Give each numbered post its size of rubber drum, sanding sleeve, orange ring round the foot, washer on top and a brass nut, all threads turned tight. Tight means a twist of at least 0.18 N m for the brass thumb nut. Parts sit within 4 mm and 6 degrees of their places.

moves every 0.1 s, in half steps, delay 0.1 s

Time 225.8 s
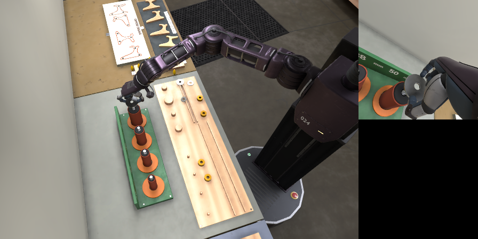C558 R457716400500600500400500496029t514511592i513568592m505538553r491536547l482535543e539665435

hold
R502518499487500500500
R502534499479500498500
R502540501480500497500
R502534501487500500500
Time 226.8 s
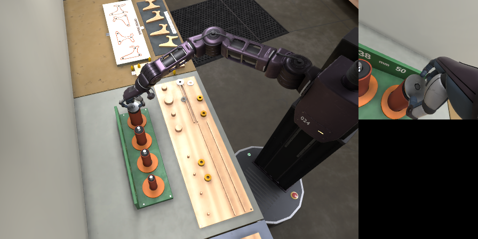C558 R457725400501599487400500496029t512511592i513568592m505538553r491536547l482535543e539667436

hold
R501504498
R501508498502500499500
R503512497504500499500
R504510499504500501500
R502506499
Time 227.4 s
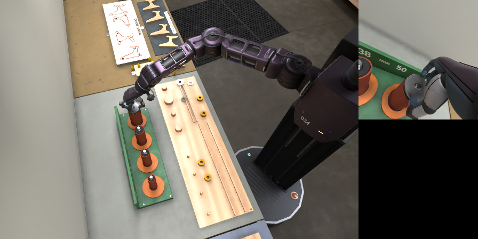C558 R457728400501599489400501496029t512511592i513568592m505538553r491536547l482535543e539668435

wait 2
Rt500508498i501490498
Rt500503499i500497499
Rt500499500i500501500
Rt500497501i500504501
Rt501495502i500505503
Rt500496502i500503502m500500501r500499501l500499501
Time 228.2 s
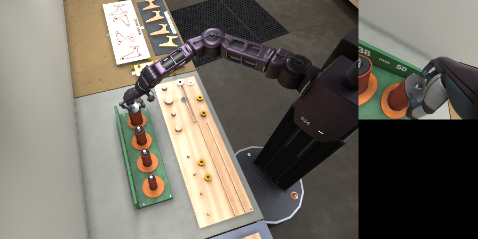C558 R457728400501599489400500496034t512508593i513571593m505538553r491536547l482535543e539668435

Rm500499504r500499504
Rm500500505r500499503l500499502
Rm500500505l501498503
Rm500500505r501498503l501499504
Rm500499504
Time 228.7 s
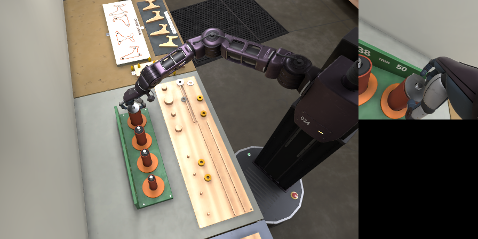C558 R457728400501599489400500496036t512506594i513572594m505538559r491534551l482533547e539668435

Rm500499503r500499503l500500503
R504488499t501504497i500497498r500501503l500500502
R504470499t501504500i500496499r500501502
R510462507502498499500t500501499i500497498
R521470523502496499500t500502499i500499500
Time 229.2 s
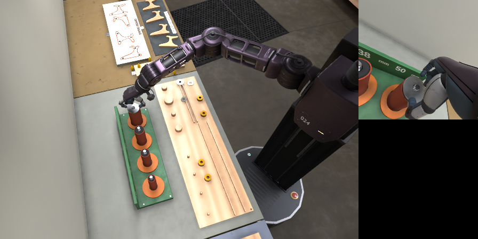C558 R457724400501599490400500496031t513509593i513569593m505537562r492534555l482533550e540667436

R538488543502492499500t500506498i500495499m500500499r500500499l500500499
R554508563502490501500t500501500i500499500m500500501r499500500l501500500
R566524577502486501500t500504500i501494498m500500499r500500499l500500499
R570532582504484501500t500498499i500502499m500500501r500500501l500500501
R567536580504484501500e560498555
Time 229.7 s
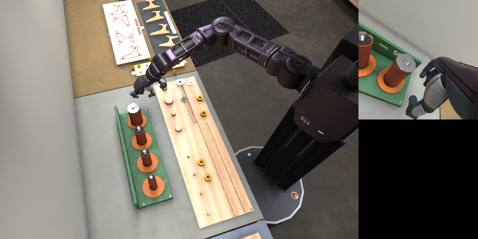C558 R471726417501600493401500486025t513513592i514564591m505537562r492534555l482533549e552665452

R566538577504486501500
R567540578504486499500
R566538577502486499500
R567538578502486501500
R569540578504484501500
